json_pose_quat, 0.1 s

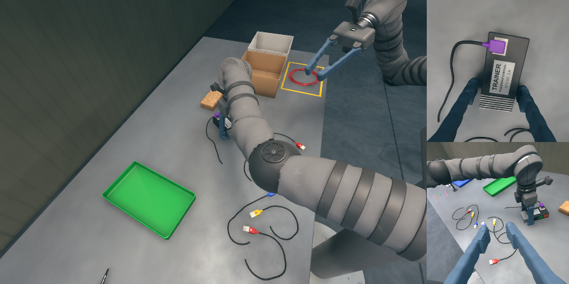R 405 -180 261, 39 77 -50, 86 -51 -10, 30. L 609 -50 20, 0 0 -100, -45 -89 0, 72. Camera 387 438 613, 34 -53 -78, -86 -50 -3
{"right": {"position": [0.405, -0.180, 0.261], "rotation": [0.284, -0.765, -0.408, -0.409], "gripper": 0.030}, "left": {"position": [0.609, -0.050, 0.020], "rotation": [0.001, 0.972, -0.234, 0.001], "gripper": 0.072}}

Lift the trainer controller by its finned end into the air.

{"right": {"position": [0.405, -0.181, 0.261]}, "left": {"position": [0.608, -0.051, 0.018], "rotation": [0.001, 0.972, -0.234, 0.002]}}
